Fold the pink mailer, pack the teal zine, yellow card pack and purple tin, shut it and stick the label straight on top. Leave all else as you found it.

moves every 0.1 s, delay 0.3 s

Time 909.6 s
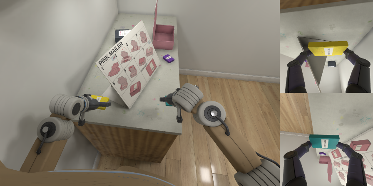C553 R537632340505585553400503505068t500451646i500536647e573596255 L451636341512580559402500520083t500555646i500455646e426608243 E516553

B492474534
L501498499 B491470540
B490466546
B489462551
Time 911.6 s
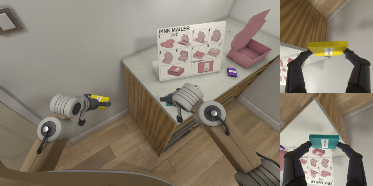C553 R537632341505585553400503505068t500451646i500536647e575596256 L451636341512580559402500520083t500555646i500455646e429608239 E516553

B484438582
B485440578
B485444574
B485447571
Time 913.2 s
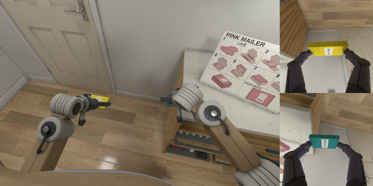C553 R537632341505585553400503505068t500451646i500536647e572596255 L451636341512580559402500520083t500555646i500455646e426608244 E516553

B500497502
B500494500
B501488499
B502483499
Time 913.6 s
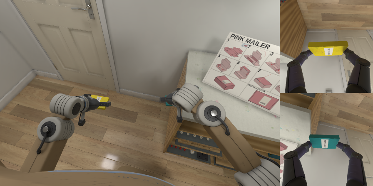C553 R537632341505585553400502505068t500451646i500536647e572596256 L451635341512580559402500520083t500555646i500455646e425608244 E516553

B502477500
B502471500
B503465500
B504461500
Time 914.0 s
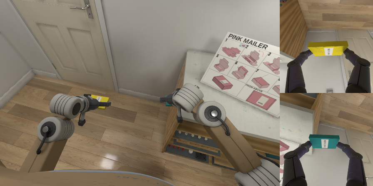C553 R538632341505585553400503505068t500451646i500536647e574596255 L451636341512580559402500520083t500555646i500455646e427608243 E516553

B504456500
B504451500
B504447500
B505443500
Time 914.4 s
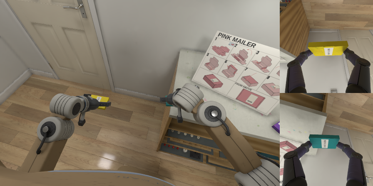C553 R538632341505585553400503505068t500451646i500536647e573596255 L451636341512580559402500520083t500555646i500455646e426608243 E516553

B505439499
B505437499
B506432500
B507431500
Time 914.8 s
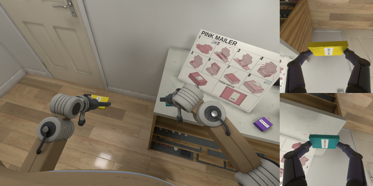C553 R538632341505585553400503505068t500451646i500536647e573596255 L451636341512580559402500520083t500555646i500455646e426608243 E516553

B506428500
B506427500
B506426500
B506426500
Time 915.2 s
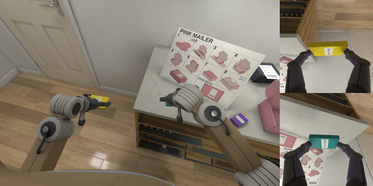C553 R537632341505585553400503505068t500451646i500536647e573596255 L451636341512580559402500520083t500555646i500455646e426608243 E516553

B507425500
B507424499
B506426499
B506428500
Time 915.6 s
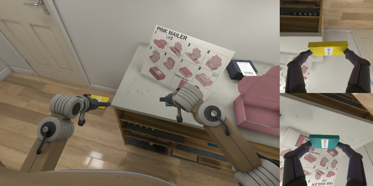C553 R537632341505585553400503505068t500451646i500536647e572596255 L451636341512580559402500520083t500555646i500455646e426608243 E516553

B506428500
B506430500
B506434500
B506434500
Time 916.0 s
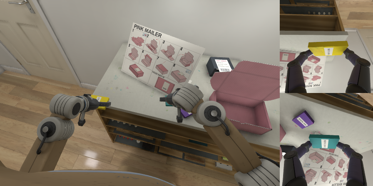C553 R537632341505585553400502505068t500451646i500536647e572596255 L451635341512580559402500520083t500555646i500455646e425608243 E516553

B505439500
B505442500
B505446500
B504452500
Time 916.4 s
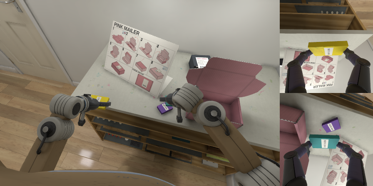C553 R537632341504585553400502505068t500451646i500536647e575596254 L451635341512580559402500520083t500555646i500455646e428608243 E516553

B504455500
B504459500
B503465500
B502471499
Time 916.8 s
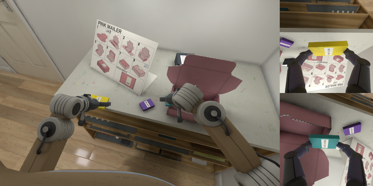C553 R537632341504585553400502505068t500451646i500536647e572596255 L450635341512580559402500520083t500555646i500455646e425608243 E516553

B502476499
B502480500
B501487500
B500493500
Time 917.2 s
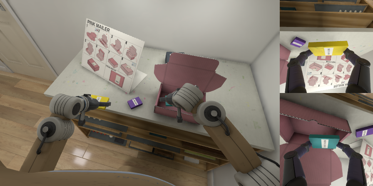C553 R537632341504585553400502505068t500451646i500536647e572596255 L450635341512580559402500520083t500555646i500455646e425608243 E516553

hold
hold
hold
hold
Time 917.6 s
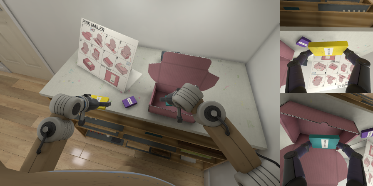C553 R537632341504585553400502505068t500451646i500536647e572596255 L450635341512580559402500520083t500555646i500455646e425608243 E516553

hold
R504511514499500502500 L512496502496503503500
R507524528498500503500 L524494505493506506500
R506531527496500502500 L530494508493507508500
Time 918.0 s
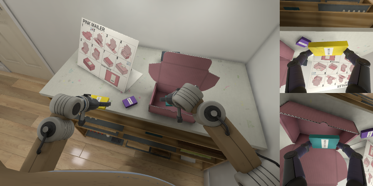C553 R537632341505585553400503505068t500451646i500536647e572596255 L451636341512580559402500520083t500555646i500455646e426608243 E516553

R504533516495500501500 L534494508495507508500
R503533506496500501500 L538493506500507506500
R502531500 L539494505504508505500
R501523497 L540495504508507503500
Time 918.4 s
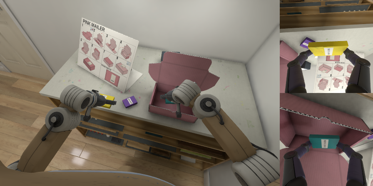C553 R539641349503587550400500505068t500451646i500536647e570592260 L459634343510585552404494527083t500555646i500455646e418607258 E516553

R501513498 L540497504511507502500
R500506499 L538498504512506501500
R500503499 L535499504511506501500
L521499501507504500500
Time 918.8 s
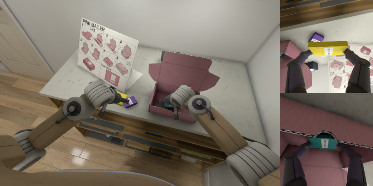C553 R540655351502588547400500505068t500451646i500536647e567590263 L475633346508583556408485535083t500555646i500455646e414602279 E516553

hold
Rt500518498i500476495 L502499497
hold
Rt500513499i500481497
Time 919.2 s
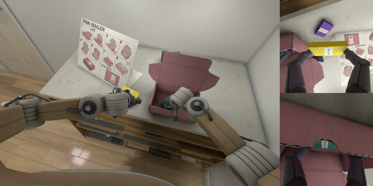C553 R539657351502588547400500505068t500452646i500536647e566590263 L487632348510573568411477538083t500555646i500455646e414588300 E516553

Rt500504500i500493499
Rt500499500i500501500
Rt500497500i500503500
Rt500495500i500505500
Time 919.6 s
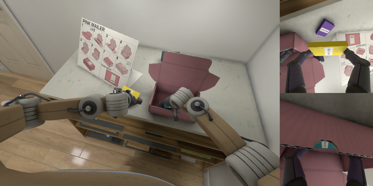C553 R539657351502588547400500505069t500451646i500537647e566590263 L488633348511573567411478539083t500555646i500455646e414589300 E516553

Rt500489500i500517500
Rt500493500i500519499
Rt500501500i500518498
Rt500505500i500508499
Rt500505500i500499500
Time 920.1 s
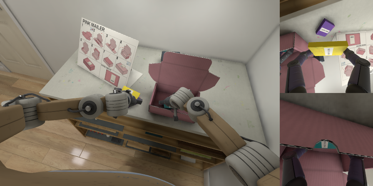C553 R539657351502588547400500505081t500444646i500543647e566590263 L488633348511573567411478539083t500555646i500455646e414589300 E516553

Ri500495501
hold
R501497498
R501488498
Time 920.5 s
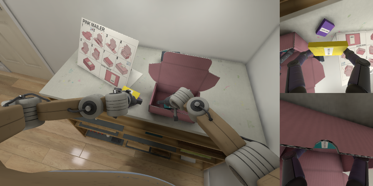C553 R539657351502588547400500505095t500446646i500558646e566590263 L488633348511573567411478539083t500555646i500455646e414589300 E516553

R502477498500499500500i500499500 L503499499
R509465495502498500500 L515499499500501498500
R520458491503497500500 L529499499499503496500
R531458486504496500500 L538499498499504495500
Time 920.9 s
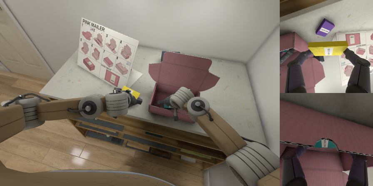C553 R539655351502588547400500505090t500447646i500554647e567590263 L488633348511573567411478539083t500555646i500455646e414589300 E516553

R537463484506495499500 L538500498499504495500
R534470486511495497500 L536500499499504495500
R528475490515495495500 L536500499499504494500
R523477494514495493500 L543500500499505493500
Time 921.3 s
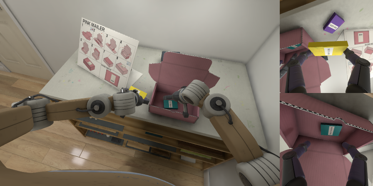C553 R547639348500586551400499500090t500447646i500553646e574595257 L498633348516573566411482542083t500555646i500455646e422591300 E516553

R520477496512493491500e532497487 L551501500499506492500
R518477500509492488500e526492497 L553503500498506493500e539501494
R515477503505492484500e520489506 L550505502497507494500
R514478505501493483500 L538515507494509498500
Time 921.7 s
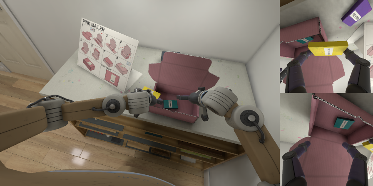C553 R559627344501575566400507493090t500447646i500553646e586598247 L515634348526573563413490548083t500555646i500455646e433592300 E516553

R512478505498493484500 L525526512492511503500
R511478506493493486500 L512534508493508503500
R511478506490492486500 L504535503496504502500
R510478504488491487500 L499526501499502501500
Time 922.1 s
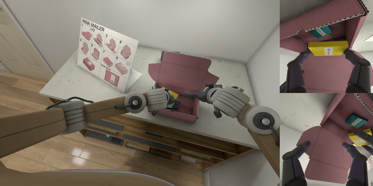C553 R566618345508569572406529483090t500447646i500553646e594594248 L536638350537574556418499557083t500555646i500455646e449591298 E516553

R510479503488491490500 L498515499500501500500
R505487501492494494500 L498508498
L498503499
L499500499
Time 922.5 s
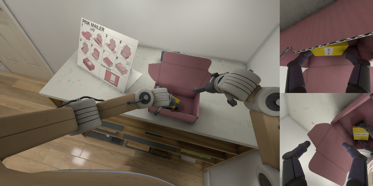C553 R573608348514576563417544465090t500447646i500553646e576593258 L540653352538579548422499563083t500555646i500455646e458589296 E516553

R500498499
hold
R499498499
Lt500485500i500520498
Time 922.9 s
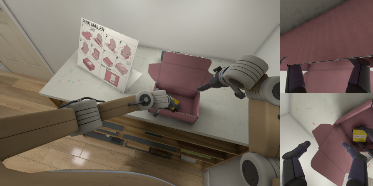C553 R574607348515578560420545460090t500447646i500553646e575592260 L540654352539579548423500563083t500555646i500455646e458589296 E516553

Lt500495501i500507500
Lt500501500i500499500
Lt500503500i500497500
Lt500505499i500495500
Lt500510499i500485500
Lt500505500i500488500
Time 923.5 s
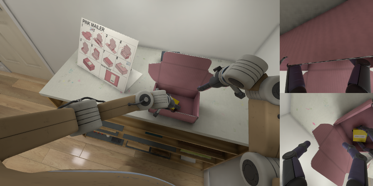C553 R574607348515579560420546460090t500447646i500553646e575592260 L540654352539579548423500563086t500557646i500453646e458589296 E516553

Lt500499501
hold
hold
Lt500499500
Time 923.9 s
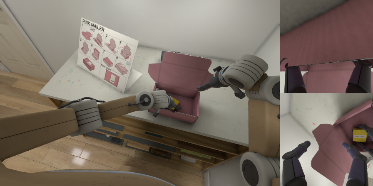C553 R574607348515579560420545460090t500447646i500553646e575592260 L540655352539579548423500563106t500564645i500441646e458589296 E516553

hold
L499497499
L499490499
L498481499
L493468499500502500500
L486459499499504500500
L472464501499507500500
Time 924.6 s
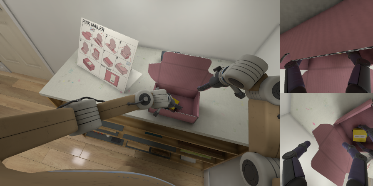C553 R574607348515579560420545460090t500447646i500553646e574592260 L540652352539579548423500563103t500560646i500440646e457589296 E516553

L459475503499510501500
L450487504500511501500
L449496504500511501500
L447500504499511501500
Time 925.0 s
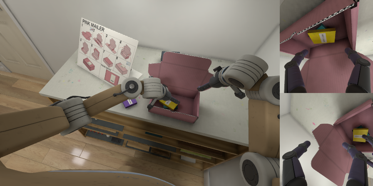C553 R574607348515579560420545460090t500447646i500553646e574592260 L531638352542579544428500569104t500560646i500440646e448591298 E516553

L449502504498511501500
L449504504498511501500
L450508502498511501500
L450514500499511501500e467496497
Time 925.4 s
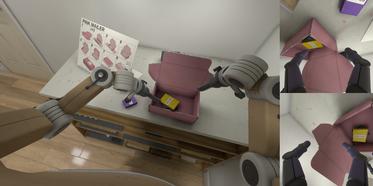C553 R574607348515579560420545460090t500447646i500553646e575592260 L510636354548580537439499580104t500560646i500440646e433594297 E516553

L457518498499509501500
L474513497499505500500
L490504498500502500500
hold
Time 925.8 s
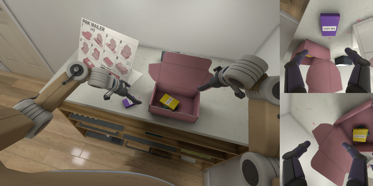C553 R574606348515579560420546460090t500447646i500553646e575592260 L490641355552581528453500588104t500560646i500440646e417592297 E516553

hold
L501499499
hold
Rt500511500i500488500 L501502499t500495500i500506500
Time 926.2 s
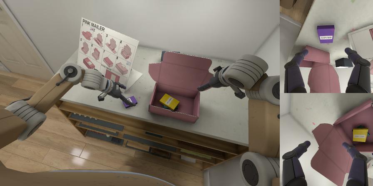C553 R574606348515579560420546460090t500447646i500553646e575592260 L485644355553581526456500590104t500560646i500440646e413592295 E516553

L501508498
Rt500509500i500488500 L501513498i500506500
Rt500505500i500488500 L501514499t500498500i500506500
Rt500504500i500490500 L500513498i500506500
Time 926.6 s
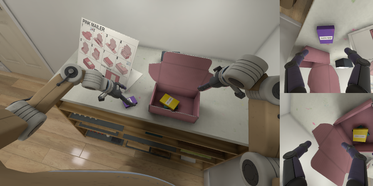C553 R574606348515579560420546460078t500453646i500548647e575592260 L485645355553581526456500590098t500558646i500443646e413592295 E516553

Rt500504500i500495500 L500511498t500498500i500506500
Rt500504500i500496500 L500509498500500500500t500497500i500506501
Rt500505500i500498500 L500508499t500496500i500506501
Rt500505500 L501507499t500496500i500505500
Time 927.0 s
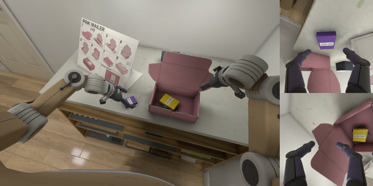C553 R574606348515579560420546460057t500460646i500534647e575592260 L485651355553581526456500590088t500555646i500450646e414593294 E516553

Rt500501500i500498500 L501506499t500496500i500505500
Rt500504500i500492499 L501506499t500496500i500505500
Rt500500501i500499500 L500506499t500496500i500505500
Rt500502500i500502500 L500504498t500496500i500505500
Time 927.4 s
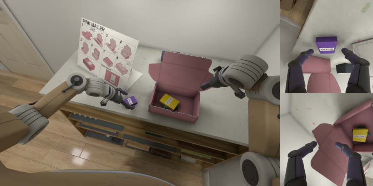C553 R574606348515579560420546460050t500466646i500532647e575592260 L485655355553581526456500590077t500550646i500456647e414594293 E516553

Lt500496500i500505500
Ri500502500 L500500499t500496500i500505500
Lt500495500i500505500
Lt500495500i500505500
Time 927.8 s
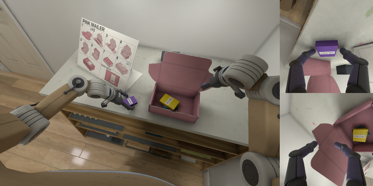C553 R574606348515579560420546460047t500468646i500531646e575592260 L486658355553581526456500590066t500545646i500462647e415594293 E516553

Lt500495500
Lt500495500i500505500
Lt500495500i500505500
Lt500495500i500500499
Lt500495500i500499500
Lt500495500i500499500
Lt500495500
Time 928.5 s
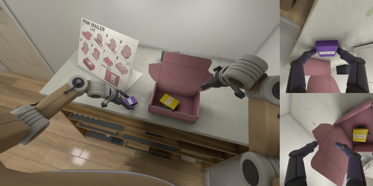C553 R574606348515579560420546460047t500468646i500531646e575592260 L485658355553581526456500590054t500535646i500465646e415594293 E516553

Lt500495500
Lt500495500
Lt500495500
R500499498 Lt500494500
hold
R501498498 Lt500496499i500506500
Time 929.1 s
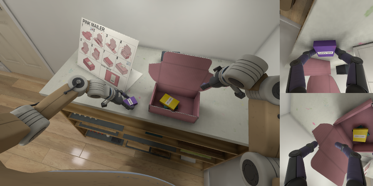C553 R574606348515579560420546460047t500468646i500531646e575592260 L485658355553581526456500590050t500530646i500464646e415594293 E516553

R501498498 Lt500491497i500516497
Lt500485495i500525494
Lt500485495i500525494
L500498498t500484495i500525494
L500496498
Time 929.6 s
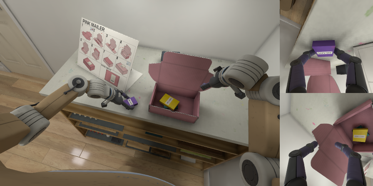C553 R574606348515579560420546460047t500468646i500531646e575592260 L485658355553581526456500590045t500527646i500465646e415594293 E516553

L500491498
L500484499
L501468499
L504453499500499500500
L514452499500496500500
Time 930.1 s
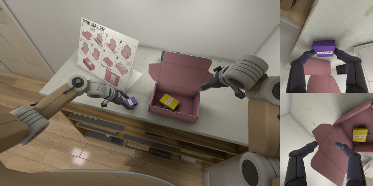C553 R574606348515579560420546460047t500468646i500531646e575592260 L485657355553581526456500590044t500526646i500466646e415594293 E516553

L528459500500493500500
L544472499499490500500e539500512
L553486498499488500500
L556494495500487500500
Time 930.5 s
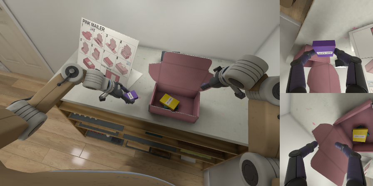C553 R574606348515579560420546460047t500468646i500531646e575592260 L488641355552581528453500588044t500526646i500466646e414592296 E516553

L556498493501487500500
L555499492501488500500
L553501492500489500500
L548510495500490500500
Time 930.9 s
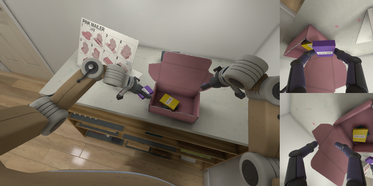C553 R574606348515579560420546460047t500468646i500531646e574592260 L508634355547581535439501579044t500526646i500466646e431592299 E516553

L539520499501491500500
L523529501501494500500
L510532501501497500500
L502525501
